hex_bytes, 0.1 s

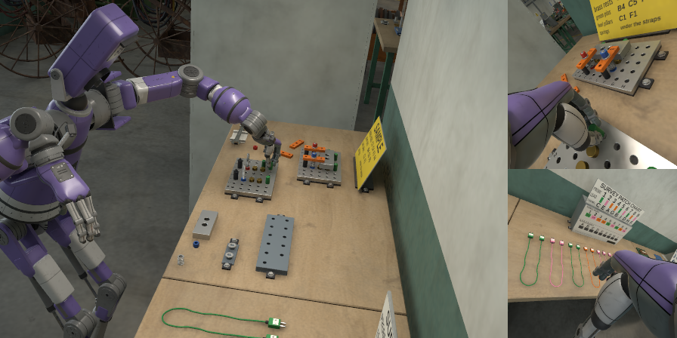R -332 636 876, 0 100 0, 76 0 -65, 96, tips 15 -12 123, 21 106 124, 4 106 125, -13 107 122. L 129 894 1679, 0 100 0, -62 0 -79, 7, tips 15 -36 124, 24 -57 125, 7 -58 125, -10 -42 56. Base. Camera 954, 3 48 88, 100 -7 0

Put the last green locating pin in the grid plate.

800800800800800800000800800800800800800800800800800800800801804832800800800FFF800800800800800800800800800800800800800800800
